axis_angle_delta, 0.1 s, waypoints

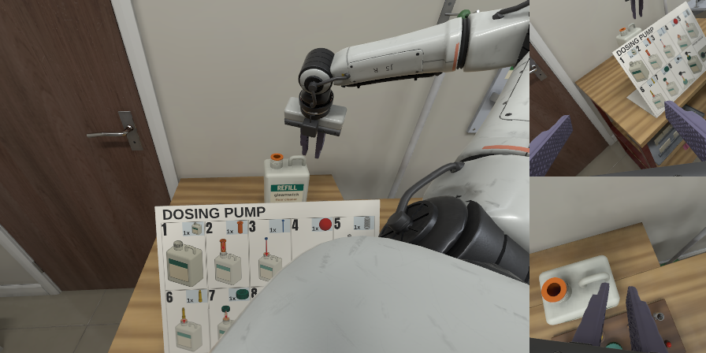R 313 -633 238, 13 -44 -89, -98 -16 -6, 24. L 426 120 347, 12 -87 -48, -98 -3 -21, 128. Head -58 35. Camera 116 -74 560, 43 -69 -58, -85 -53 0

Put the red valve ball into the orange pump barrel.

right position: -2.2 0.6 -1.6; rotation: 0.20 -0.01 -0.98 9.2
left position: 0.0 -0.1 0.0; rotation: 0.07 -0.02 1.00 0.2
head: 0.7 0.0
